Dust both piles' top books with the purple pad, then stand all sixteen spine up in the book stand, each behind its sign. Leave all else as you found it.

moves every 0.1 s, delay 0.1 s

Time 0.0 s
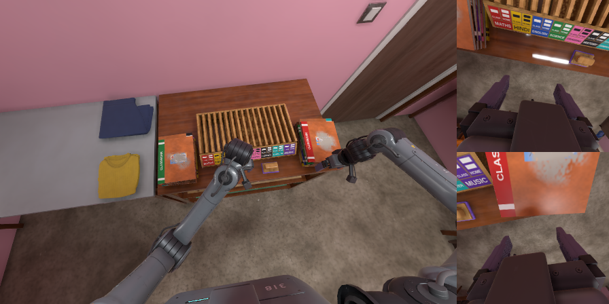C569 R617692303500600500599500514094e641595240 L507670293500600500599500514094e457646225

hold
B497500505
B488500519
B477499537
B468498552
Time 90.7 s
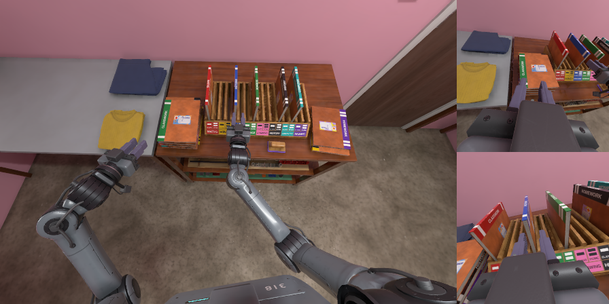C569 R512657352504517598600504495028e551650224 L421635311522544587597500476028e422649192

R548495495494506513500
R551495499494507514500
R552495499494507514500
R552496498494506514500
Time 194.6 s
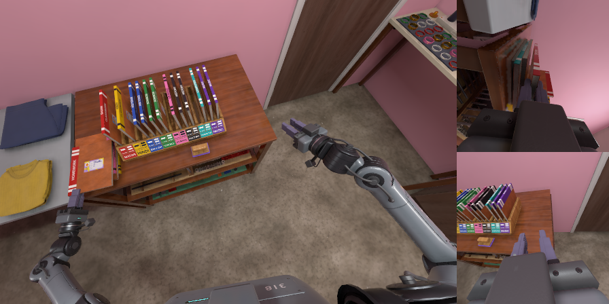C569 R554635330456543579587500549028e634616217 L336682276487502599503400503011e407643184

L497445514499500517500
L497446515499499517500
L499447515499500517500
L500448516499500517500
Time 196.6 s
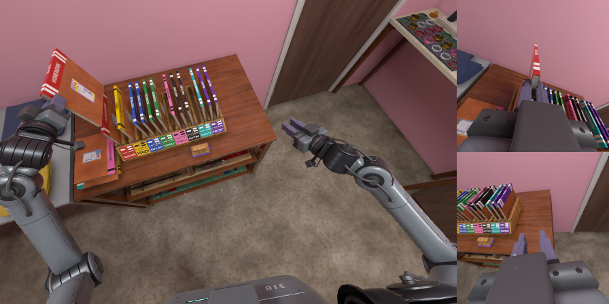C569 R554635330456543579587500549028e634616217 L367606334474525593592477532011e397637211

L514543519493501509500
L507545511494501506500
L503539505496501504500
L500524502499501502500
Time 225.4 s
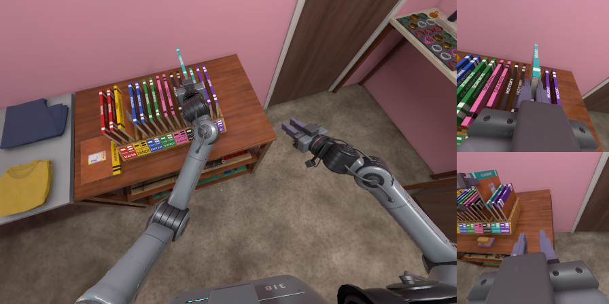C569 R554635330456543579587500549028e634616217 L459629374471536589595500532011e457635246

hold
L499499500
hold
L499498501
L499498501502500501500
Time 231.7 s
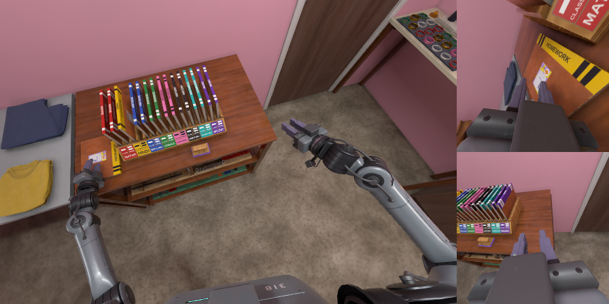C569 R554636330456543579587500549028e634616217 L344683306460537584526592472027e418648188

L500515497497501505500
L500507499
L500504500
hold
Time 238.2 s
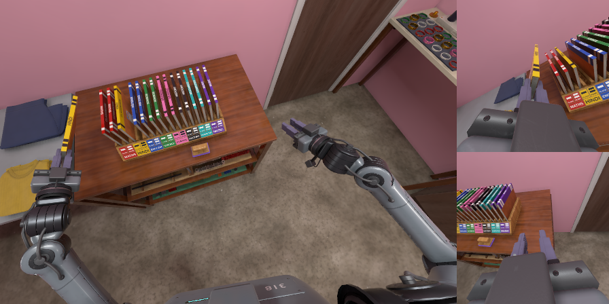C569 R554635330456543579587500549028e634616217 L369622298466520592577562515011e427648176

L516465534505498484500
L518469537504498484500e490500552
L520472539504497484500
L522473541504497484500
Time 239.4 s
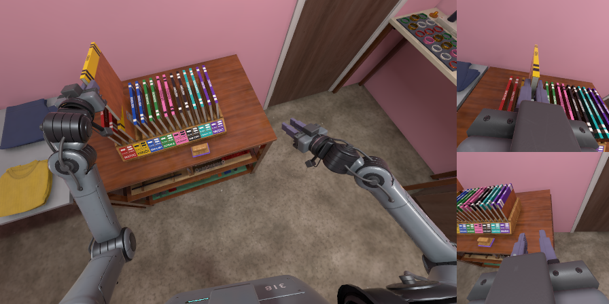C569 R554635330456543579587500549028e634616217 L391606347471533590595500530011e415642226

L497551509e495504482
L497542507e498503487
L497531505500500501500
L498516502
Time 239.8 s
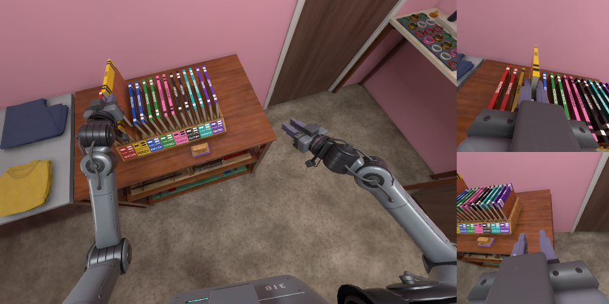C569 R554635330456543579587500549028e634616217 L391626351471533590595500531011e413643219

hold
hold
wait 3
L499499501
L499498501
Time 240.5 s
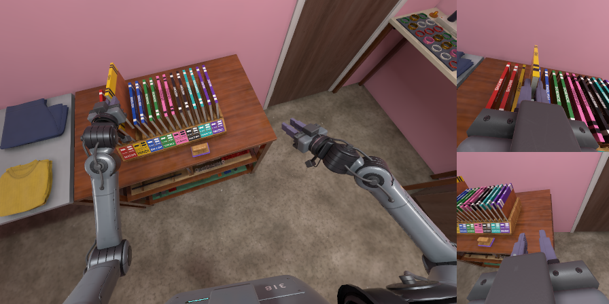C569 R554635330456543579587500549028e634616217 L390629351471534589595500531011e413644218

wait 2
L500499501
hold
L500503500502500500500
L500511499503500501500
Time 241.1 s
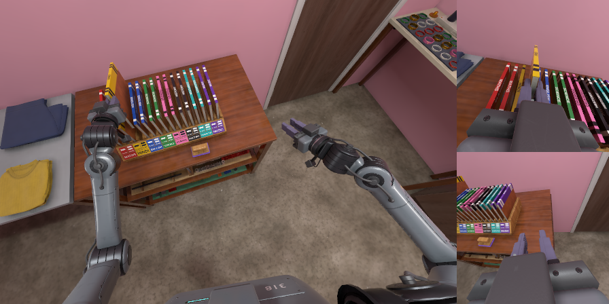C569 R554635330456543579587500549028e634616217 L390629351471534589595500531011e413644219

L502519492506500502500
L506523482511500504500
L508527476515500505500
L508529475515500505500
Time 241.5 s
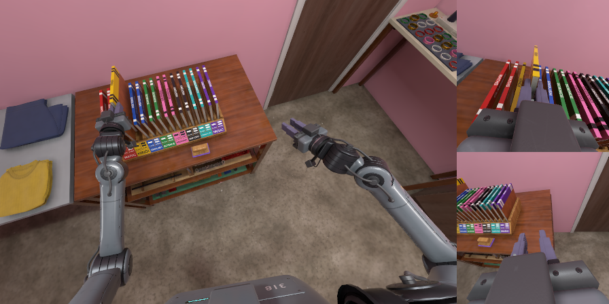C569 R554635330456543579587500549028e634616217 L391636348470524592595500531011e415646210

L508523475512500504500
L508512477507500502500
L505510485501500500500
L500516497499500499500
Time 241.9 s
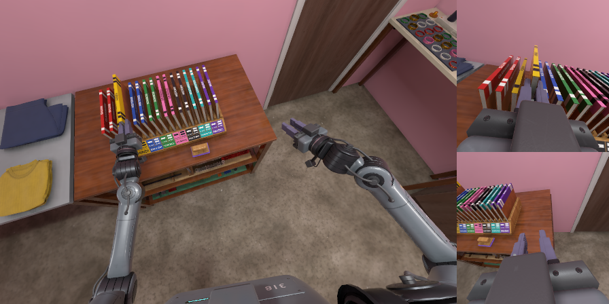C569 R554635330456543579587500549028e634616217 L395646337469506595595500531011e419649195

L498527505496500499500
L498529509495500499500
L498523509497500499500
L498509505
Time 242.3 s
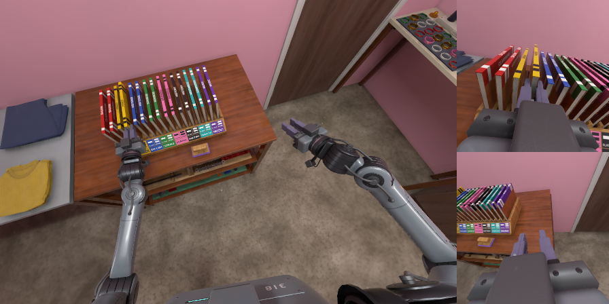C569 R554635330456543579587500549028e634616217 L395655337469510594595500531011e420649196

L499500502501500500500
hold
L500500500
L500501500500500500516
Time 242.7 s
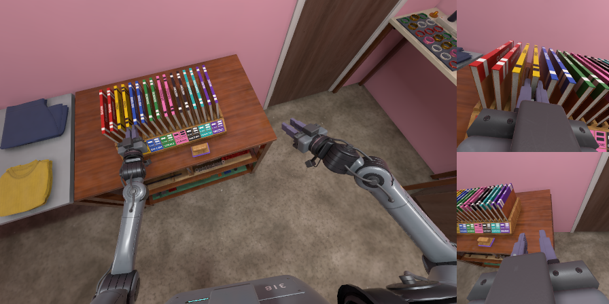C569 R554635330456543579587500549028e634616217 L394659339469512594595500531011e421649197

hold
L500501499
L500500498
L501500497
L501500497
L501500497
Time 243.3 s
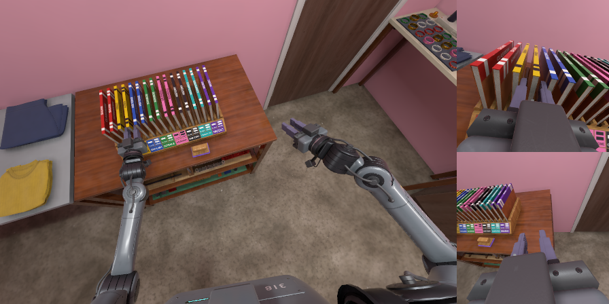C569 R554635330456543579587500549028e634616217 L394659338469512594595500531026e421649197

L502499495
L503499492
L504499488
L507497477
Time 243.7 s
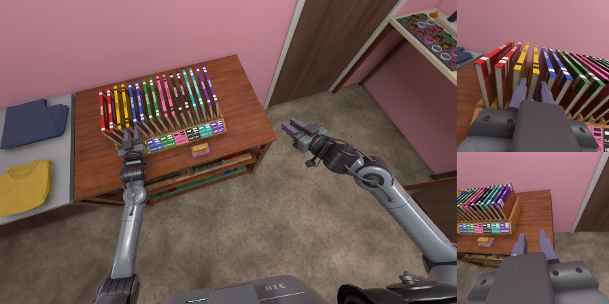C569 R554635330456543579587500549028e634616217 L395658336469512594595500531027e421649194

L512495462
L515494452
L516494450
L516493451
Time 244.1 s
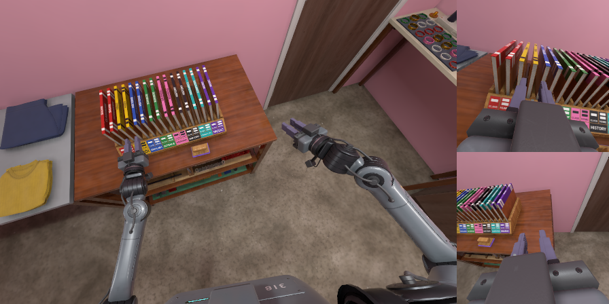C569 R554635330456543579587500549028e634616217 L399657324469513594595500531027e423648179

L516493452e505484452
L513494458
L510496469
L506497483
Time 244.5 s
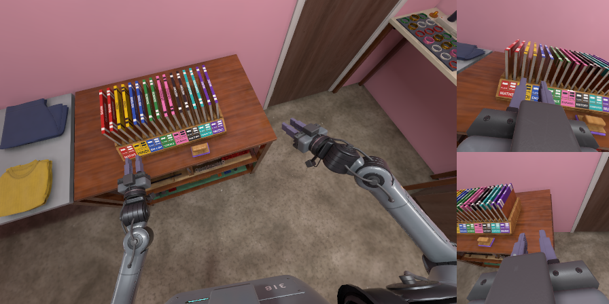C569 R554635330456543578587500549028e634616217 L406654302469513594595500531027e426641159

hold
L500500500
hold
hold
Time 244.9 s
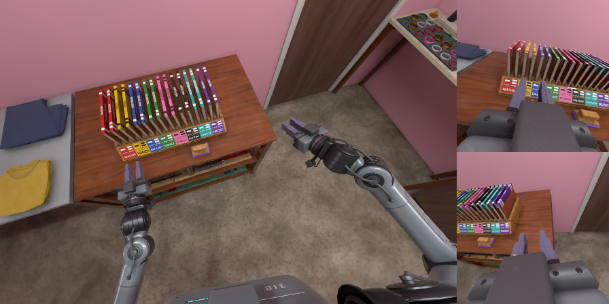C569 R554635330456543579587500549028e634616217 L409653295469512594595500531027e427639154

L500500500
hold
hold
hold
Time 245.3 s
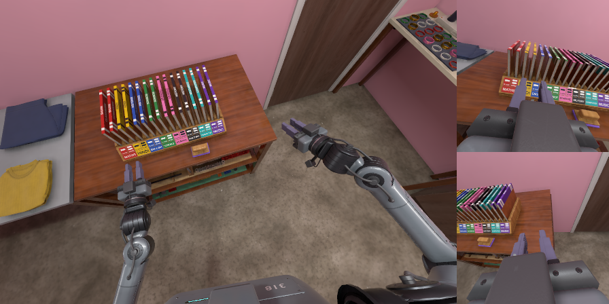C569 R554635330456543579587500549028e634616217 L409653295469512594595500531027e427639154

hold
hold
hold
hold
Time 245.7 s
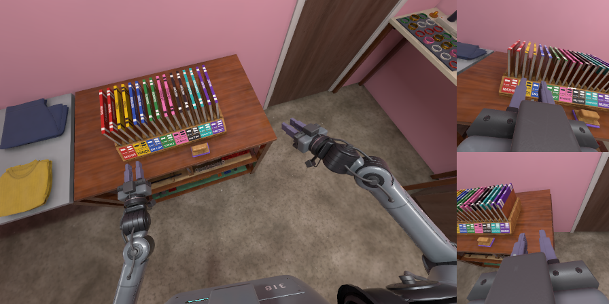C569 R554635330456543579587500549028e634616217 L408653295469512594595500531027e427639154

done
